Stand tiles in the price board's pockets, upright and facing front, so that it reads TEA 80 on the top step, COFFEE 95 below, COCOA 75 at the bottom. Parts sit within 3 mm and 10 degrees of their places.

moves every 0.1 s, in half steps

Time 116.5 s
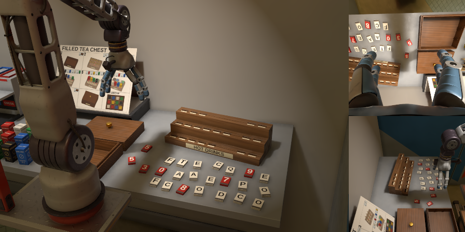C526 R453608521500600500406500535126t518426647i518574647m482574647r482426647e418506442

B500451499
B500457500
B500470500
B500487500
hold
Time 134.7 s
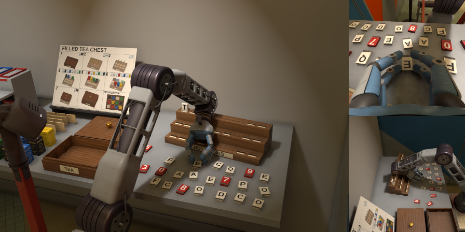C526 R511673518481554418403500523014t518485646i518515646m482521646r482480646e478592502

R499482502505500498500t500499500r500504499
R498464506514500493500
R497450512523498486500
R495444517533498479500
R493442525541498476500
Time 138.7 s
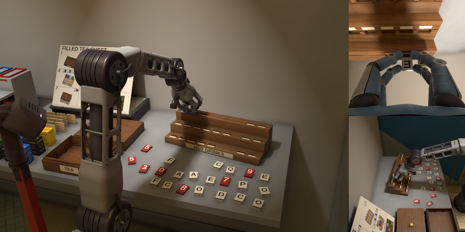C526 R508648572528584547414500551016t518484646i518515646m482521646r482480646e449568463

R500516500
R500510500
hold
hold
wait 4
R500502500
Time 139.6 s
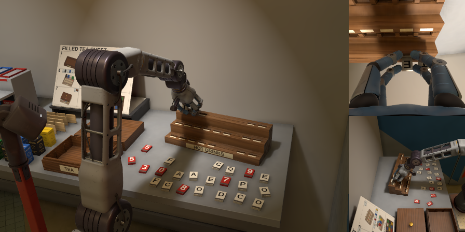C526 R508649572528584547414500551016t518484646i518515646m482521646r482480646e449568463

Rt500499500i500501500m500497499r500502499
Rt500495501i500505501m500501500r500499500
Rt500492501i500509501m500503500r500496500
Rt500492500i500509501m500504500r500496500
Rt500495500r500496500
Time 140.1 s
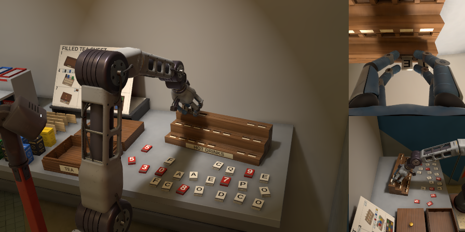C526 R508650572528584547414500551032t518476647i518523647m482524646r482476646e449568463

R496496494
R493492486r500499500
R490486474498498499500
R489484456492498499500
R489484430477494497500
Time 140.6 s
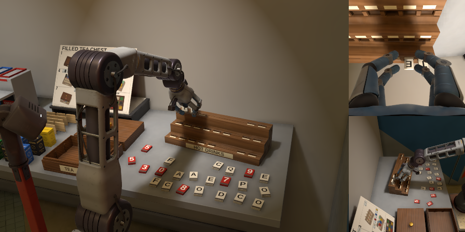C526 R506647564528585544413503550034t518475647i518525647m482525646r482475646e447567458

R490492406462490497500
R494500393452488501500
R498508390444486504500
R501514398443488506500
R501516407442490508500
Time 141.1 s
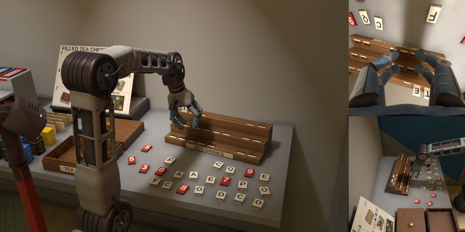C526 R505648535524597504408521533034t518475647i518525647m482525646r482475646e444566453

R503520414441492511500
R504524421442494514500
R505526428443494517500
R506528435442496518500
R505532443443498521500
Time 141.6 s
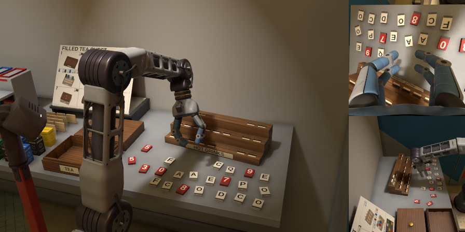C526 R506655514511589455403520516034t518475647i518525647m482525646r482475646e451568464

R504534450444498524500
R506536457444498524500
R507540464447500523500
R507540473454500521500
R506536481462500518500
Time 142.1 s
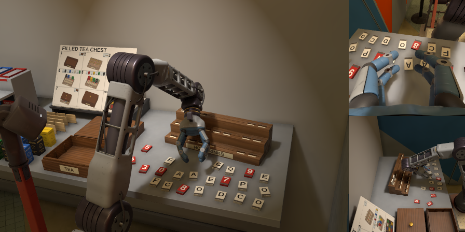C526 R507664503496559419400505509034t518475647i518525647m482525646r482475646e464577484

R503534488472500514500
R502530494483502510500
R501518498491502505500
hold
hold
R500502500
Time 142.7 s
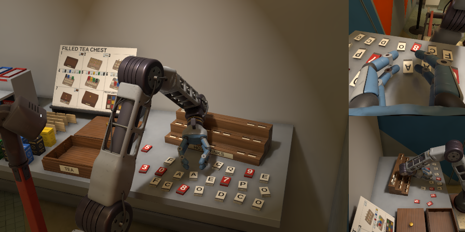C526 R507668501492549413400500510034t518475647i518525647m482525646r482475646e470582492

R500504500
R498516499500498500500
R498528499
R500526500
R500516500
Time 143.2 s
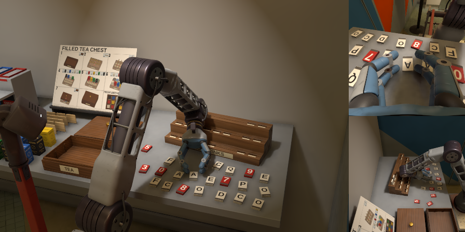C526 R507673501492549413400500509034t518475647i518525647m482525646r482475646e471584494

hold
hold
Rt500502500i500498500m500499500r500501500
Rt500505500i500495500m500495500r500505500
Rt500508500i500491500m500492500r500508500
Rt500505500i500495500m500490500r500510500
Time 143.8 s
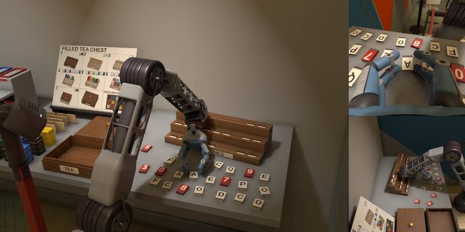C526 R507674501492549413400500509026t518480647i518521647m482521646r482478647e471584494

Rt500505500i500495500m500495500r500505500
Rt500501499i500498499m500498499r500502499
R500502500t500501499i500497499m500497498r500504498
R500498500
R499482502506500496500m500496499
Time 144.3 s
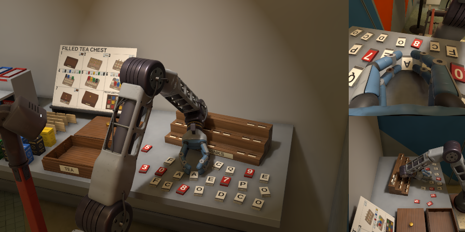C526 R507673501492549413400500509017t518483646i518516646m482520646r482479647e471584494

R499464506515498491500
R501450513525500487500
R502446520536502483500
R503444528544502480500
R504446537548502479500
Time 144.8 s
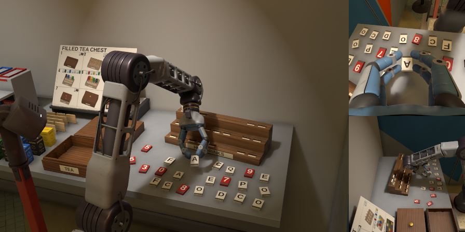C526 R507660507501574433401512511016t518483646i518515646m482520647r482479646e462574480

R505450544550502480500
R506454551552504481500
R508454558554504482500
R510458563554504482500
R512460568553506484500
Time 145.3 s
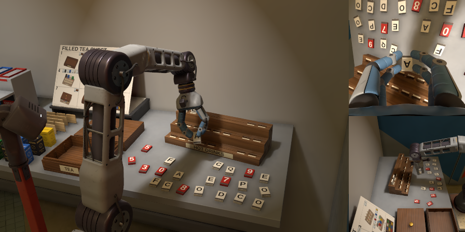C526 R510649524515596475405521524016t518483646i518515646m482520647r482479646e451568463

R513464575554508486500
R514466584555510489500
R515470591554510491500
R518478599553510493500
R519486602553512494500
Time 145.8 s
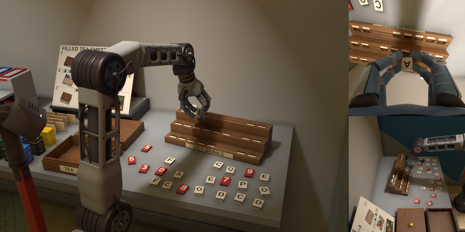C526 R514640550524595522410513541016t518483646i518515646m482520647r482479646e448567458

R518500595547514497500
R514514583539512500500
R510524557525508502500
R508528532512504503500
R504520515
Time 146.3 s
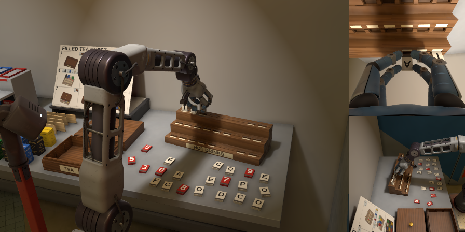C526 R518644567526587542414501551016t518483646i518515646m482520647r482479646e451568463

hold
R500500500500500500500
hold
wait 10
R498506499498500499500
R498512499496500498500
